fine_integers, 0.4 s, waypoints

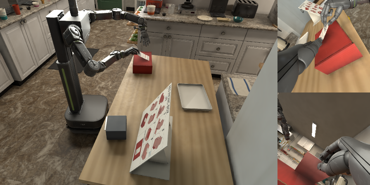R 574 -115 1010, 90 14 -40, 41 0 91, 0, tips 12 35 103, 19 44 105, 4 43 104, -8 36 47, -18 35 43. L 617 80 1003, 3 -11 -99, -20 97 -11, 24, tips 47 -87 62, 22 -121 81, 4 -126 89, -15 -122 82, -34 -103 71. Base. Camera 580 -1557 1757, 0 77 -63, 100 2 3
57440,-11473,101014,14648,16113,11057,0,1203,3513,10348,1936,4360,10477,426,4311,10395,-842,3585,4710,-1831,3484,4295,61702,7981,100268,-3088,31045,-1741,2363,4656,-8713,6195,2227,-12060,8129,369,-12613,8921,-1486,-12203,8163,-3394,-10338,7112,0,0,0

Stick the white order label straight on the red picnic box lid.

56644,-11459,98151,14647,16110,11052,0,1364,4728,9865,1801,3651,10185,468,3469,9930,-859,3521,4666,-1800,3488,4301,61708,7969,100260,-3088,31047,-1737,2377,4697,-8692,6210,2302,-12145,8070,369,-12915,8518,-1492,-12212,8152,-3425,-10415,7050,0,3,0
